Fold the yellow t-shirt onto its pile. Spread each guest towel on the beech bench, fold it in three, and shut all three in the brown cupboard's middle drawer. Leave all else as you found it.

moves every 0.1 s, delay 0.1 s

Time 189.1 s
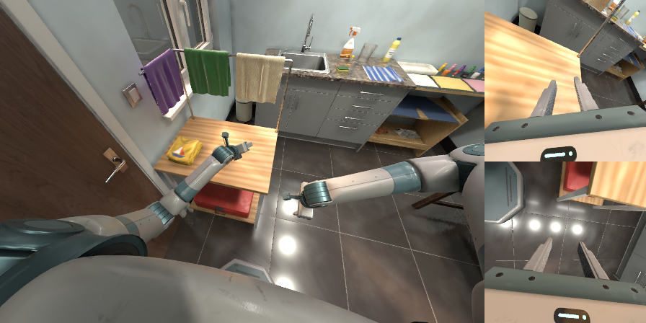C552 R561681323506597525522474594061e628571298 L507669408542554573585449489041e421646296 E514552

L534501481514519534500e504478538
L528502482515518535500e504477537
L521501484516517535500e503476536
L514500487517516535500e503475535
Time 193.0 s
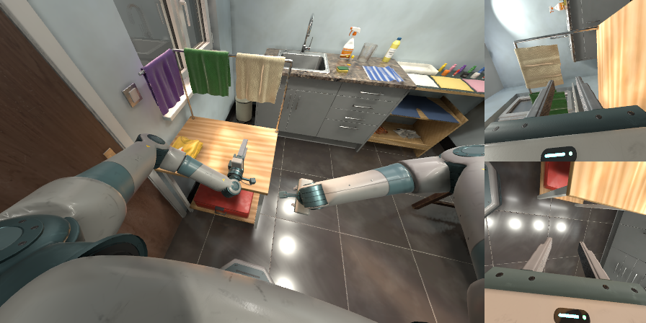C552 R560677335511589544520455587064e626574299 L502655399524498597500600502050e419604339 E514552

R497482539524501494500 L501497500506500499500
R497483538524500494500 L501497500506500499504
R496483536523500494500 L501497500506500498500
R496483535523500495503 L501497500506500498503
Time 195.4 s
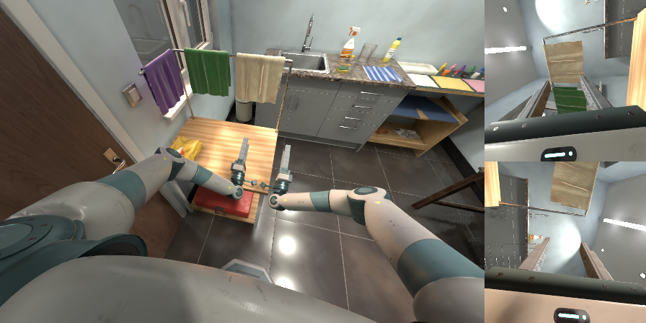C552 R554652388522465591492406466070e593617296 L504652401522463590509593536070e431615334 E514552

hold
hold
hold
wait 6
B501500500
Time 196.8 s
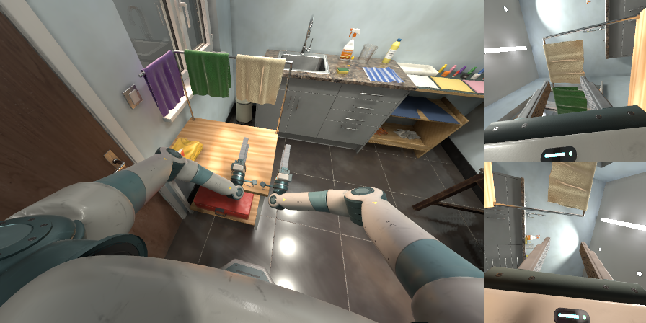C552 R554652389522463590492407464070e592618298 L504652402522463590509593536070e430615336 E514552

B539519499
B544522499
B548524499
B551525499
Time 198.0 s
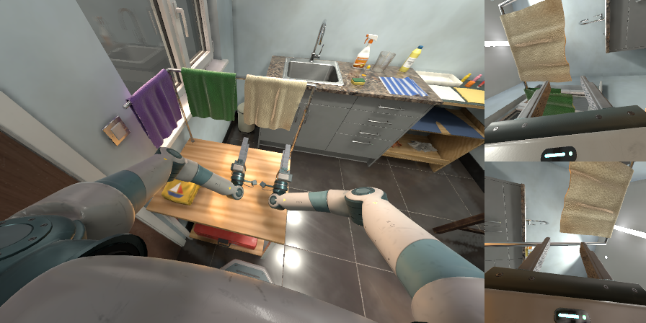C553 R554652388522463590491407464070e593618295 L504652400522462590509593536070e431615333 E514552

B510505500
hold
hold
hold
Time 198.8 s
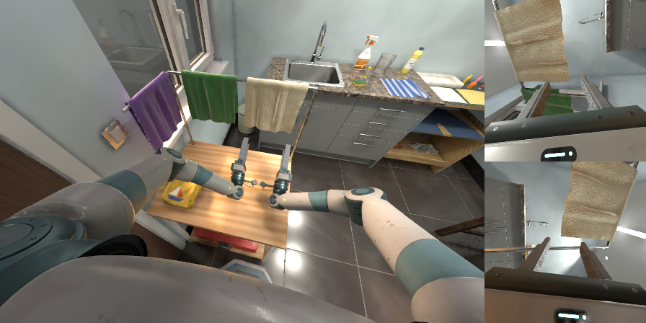C552 R554652388522463590491407464070e592618296 L504652401522462590509593536070e431615334 E514552

hold
hold
hold
hold
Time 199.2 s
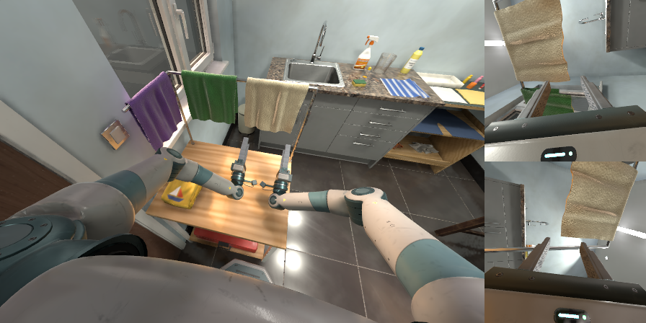C552 R554652388522463590491407464070e592618296 L504652401522462590509593537070e431615334 E514552

R500498503501500500500 L500498503501500500500
R500496508503500499500 L499496507503500499500
R501494515505500499500 L499494513505500499500
R501492520507500498500 L499492517506500498500
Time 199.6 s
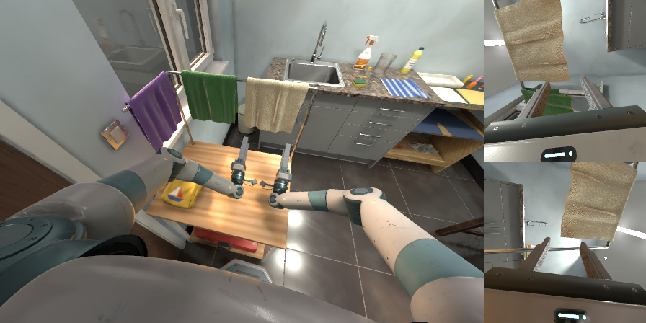C552 R554651391522460589491408462070e590618297 L504651403522460589510592539070e432616334 E514552

R502489525508500498500 L499489522508500498500
R502487528509500498500 L500487525509500498500
R504485529509500498500 L501485526509499498500
R505484528509500498500 L503484526509499498500
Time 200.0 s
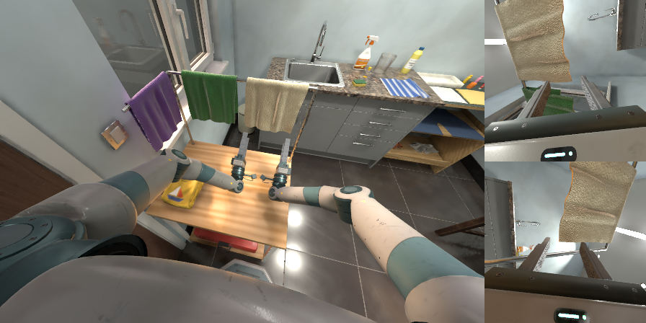C552 R555648399521452585489413453070e582619299 L504648410521452585511587547070e437617333 E514552

R506482527507500498500 L504482526507499498500
R506482526506500498500 L506481525506500499500
R506482523504500499500 L505480523504500499500
R505483520503500499500 L505481520504500499500
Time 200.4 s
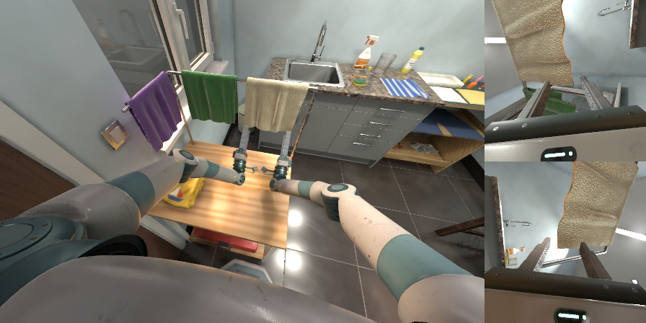C552 R557643407519445581487416447070e575620300 L505643418520445581513584553070e442617333 E514552

R504485515502500500500 L504484516
R503488510502500500500 L503488511
R502492505 L502492506501500500500
hold
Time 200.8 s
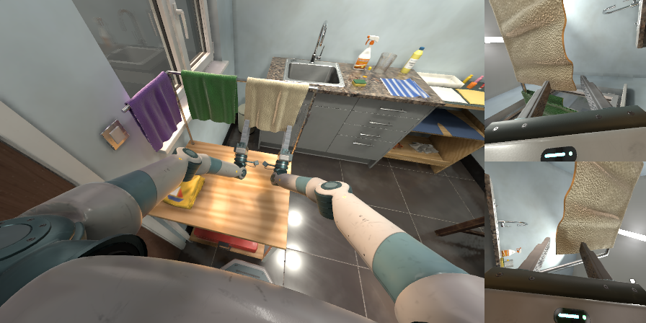C552 R558639413519443580487418444070e569619302 L506639423519443580513582556070e446615334 E514552

hold
R501498498500500500485 L501498498500500500484
L501498498
hold
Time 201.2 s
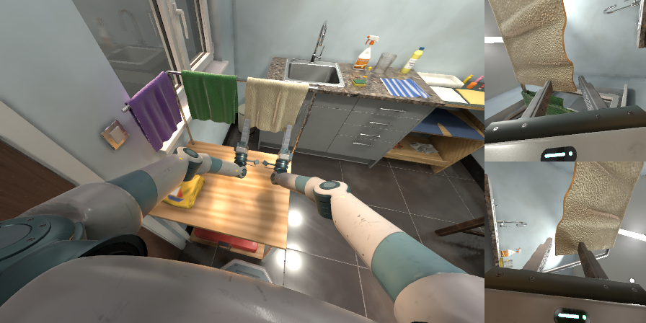C552 R558639413519443580487418444055e569619302 L506639424519443580513582556054e446615334 E514552

hold
R500498498500500500484 L500498499500500500484
hold
hold
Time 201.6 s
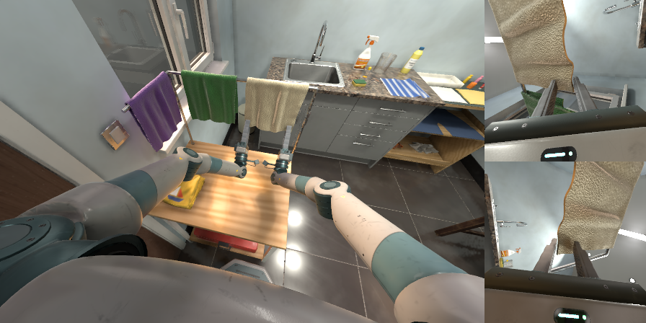C552 R558639413519443580487418444039e569619302 L506638424519443580513582556038e446615334 E514552

hold
hold
hold
hold
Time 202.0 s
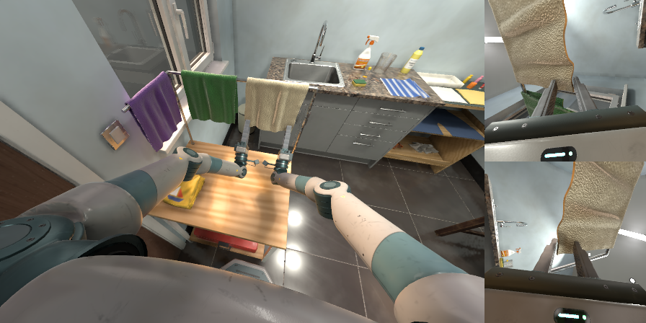C552 R558639413519443580487418444039e569619302 L506638424519443580513582556038e446615334 E514552

hold
L500499498
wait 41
R500498498500500500490 L500498498500500500490
R500498498500500500490 L500498498500500500490
R500498498500500500490 L500498499500500500490
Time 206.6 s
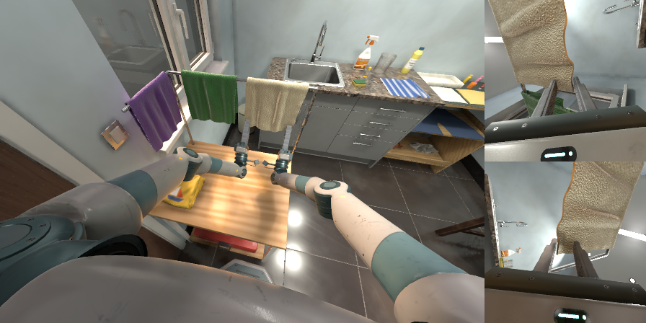C552 R558639413519443580487418444028e569619302 L506639424519443580513582556028e446615334 E514552

R501498498500500500496 L500498499500500500496
hold
hold
R500498498500500500486 L500498498500500500486
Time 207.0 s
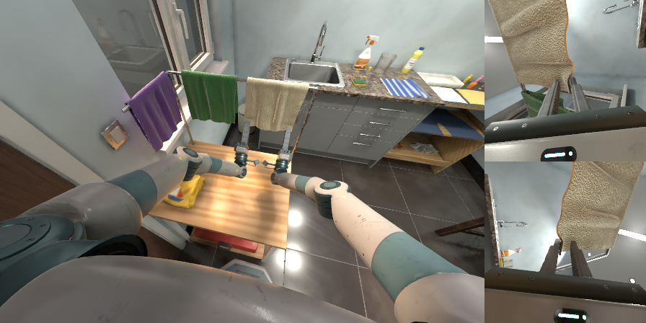C552 R558639413519443580487418444025e569619302 L506638424519443580513582556024e446615334 E514552

hold
hold
hold
hold
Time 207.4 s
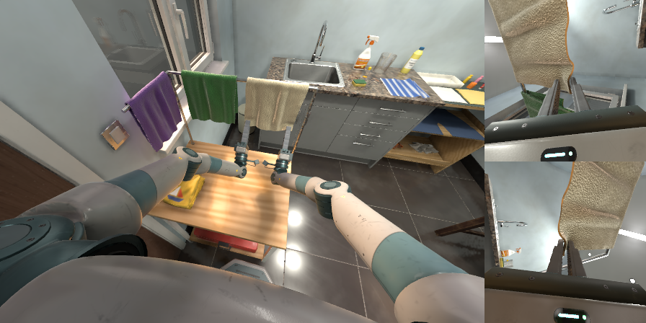C552 R558639413519443580487418444011e569618302 L506638424519443580513582555024e446615334 E514552

hold
hold
hold
hold
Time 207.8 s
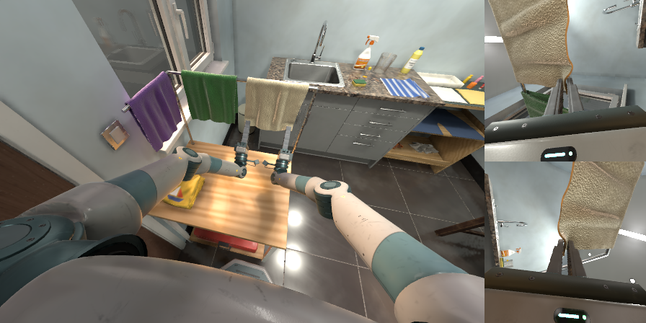C552 R558639413519443580487418444011e569618302 L506638424519443580513582555010e446615334 E514552

hold
hold
hold
hold
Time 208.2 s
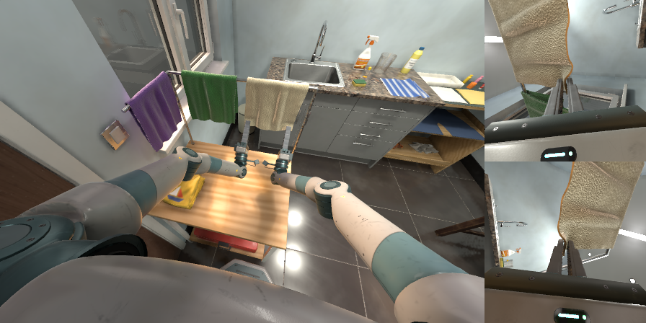C552 R558639413519443580487418444011e569618302 L506638424519443580513582555010e446615334 E514552

hold
hold
hold
hold
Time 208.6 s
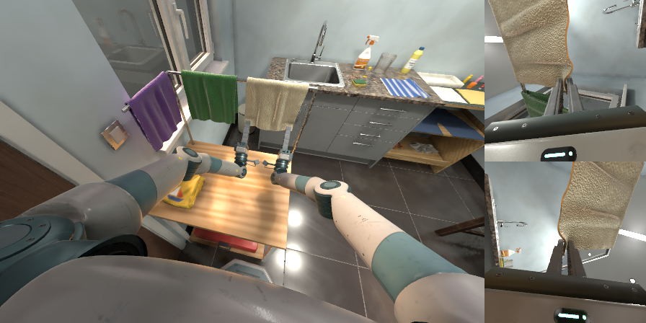C552 R558639413519443580487418444011e569618302 L506638424519443580513582555010e446615334 E514552

hold
hold
hold
hold
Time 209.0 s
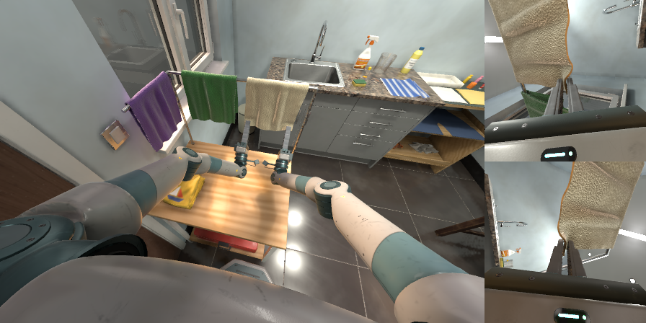C552 R558639413519443580487418444011e569618302 L506638424519443580513582555010e446615334 E514552

hold
hold
hold
hold
hold
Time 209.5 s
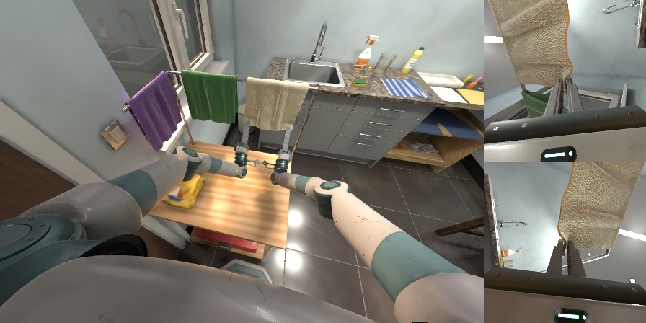C552 R558639413519443580487418444011e569618302 L506638424519443580513582555010e446615334 E514552

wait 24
R500498498500500500490 L500499499501500500495
L500499499501500500495e508500499
hold
L500498498500500500500
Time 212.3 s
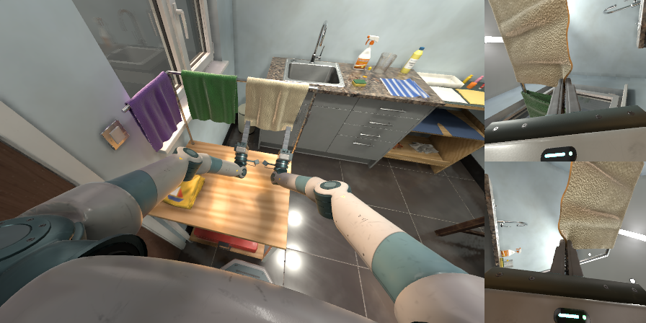C552 R558639413519443580487418444003e569618302 L506639424519442580513582556004e447615334 E514552

hold
hold
hold
hold
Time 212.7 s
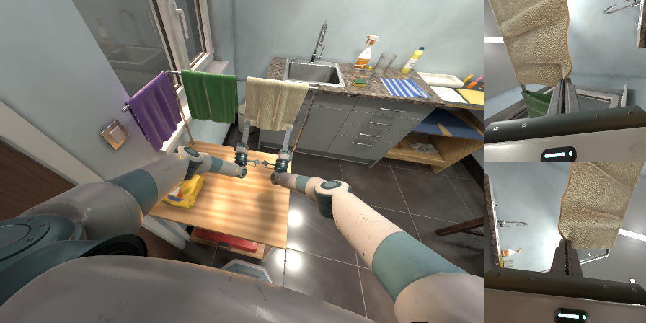C552 R558639413519443580487418444003e569618302 L506638424519443580513582556004e447614335 E514552

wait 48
R500497497
hold
L500498498
hold
hold
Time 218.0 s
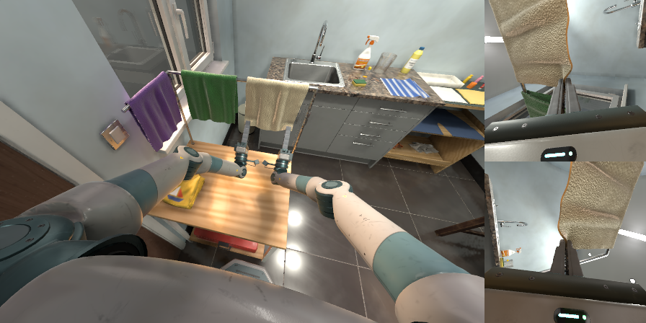C552 R558639413519443580487418444003e570618302 L506638424519443580513582556004e447614335 E514552

hold
R499499494498500500500 L499499495498500501500
R498498488495500501500e525489503 L498499490495500501500
R497498481491500502500 L496498483490500502500
R497497475487500503500 L494497477487500503500
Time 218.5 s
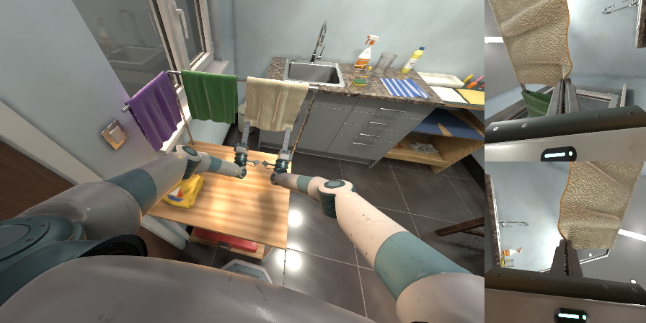C553 R557639411520446582487416447003e577615303 L506638422519445581513584553004e442612336 E514552

R495495470484500504500 L493496473484500504500
R494493466482500504500 L492494470482500505500
R493491465481500504500 L492493468480500505500
R493490465480500505500e543477496 L492491468480501505500e459472509
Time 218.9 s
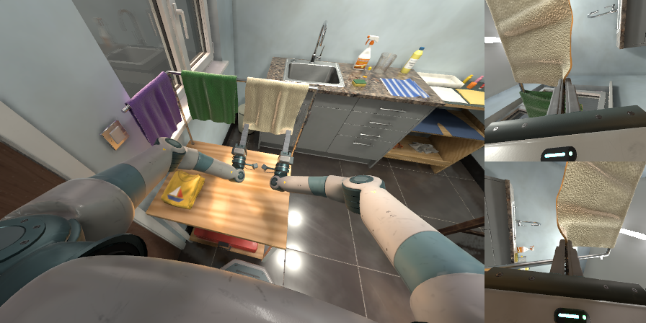C552 R556638404522459589490409460003e591610302 L504638415521459589510591540004e430607339 E514552

R493489467480500505500e537476497 L493490469480501505500e463471508
R493488468479500505500 L493488470480501505500e467471507
R493486470479500505500 L493486471479500505500e470471506
R492483470479500505500 L493483471479500505500
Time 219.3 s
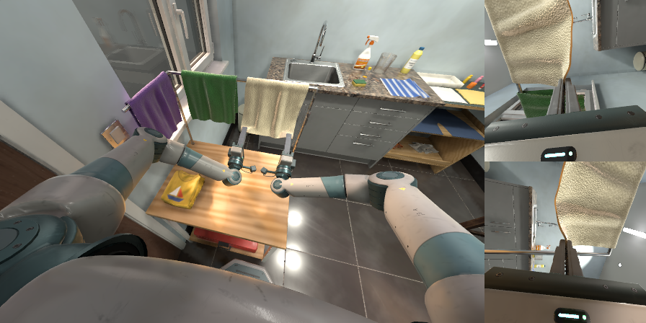C552 R554636394523481595495402482003e604603301 L501636406523481596504598518004e417598342 E514552

R492480470479500505500 L493480471479500505500
R491477471479499505500 L493477471479500505500
R492475472479500505500 L493474472479500505500
R492472474479500505500e513471505 L493472474479500505500e483462507
